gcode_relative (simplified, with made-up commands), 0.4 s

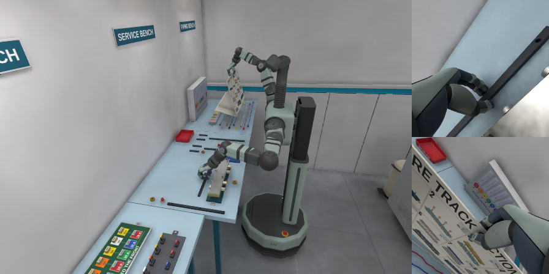R 418 -483 385, -25 0 -97, 97 0 -25, 0, tips 13 31 104, 18 41 105, 3 42 105, -11 41 102. L 440 400 12, -1 0 -100, -100 0 1, 18, tips 12 -24 105, 20 -54 105, 5 -55 105, -8 -34 55. Base. Camera 126 1380 842, 25 -84 -48, -96 -26 -6

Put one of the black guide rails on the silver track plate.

T2 G91 G1 X0.0 Y-0.4 Z-0.1 A0.0 B0.0 C0.0 S0.0
T2 M100 (thumb) -0.3 -5.6 -0.2
T2 M100 (index) -0.1 7.0 -0.1
T2 M100 (middle) 0.0 6.1 0.0
